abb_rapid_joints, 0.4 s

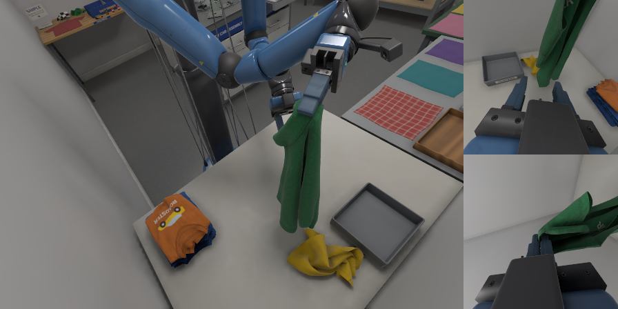R joints -32 39 84 -80 -112 151, 606 -127 514, 29 -89 -35, -11 33 -94, 6. L joints -29 -12 116 0 -44 -1, 493 -17 277, 76 -43 -49, -50 -87 0, 54. Torso joints 839. Base. Camera 790 -385 796, -56 28 -78, 61 78 -16
T_ROB_R: MoveAbsJ [-32.0,39.2,84.5,-79.8,-112.1,150.8], vmax, fine, tool0;
T_ROB_R: g_MoveTo 6.5;
T_ROB_L: MoveAbsJ [-29.3,-11.7,116.3,0.4,-43.7,-0.5], vmax, fine, tool0;
T_ROB_L: g_MoveTo 53.6;
Set_torso [839.4];
Set_base [0.0,0.0,0.0];

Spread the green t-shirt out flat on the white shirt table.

T_ROB_R: g_MoveTo 5.1;
T_ROB_L: MoveAbsJ [-34.2,-6.5,109.0,-12.4,-39.1,13.3], vmax, fine, tool0;
T_ROB_L: g_MoveTo 43.4;
Set_base [0.0,-0.1,0.0];
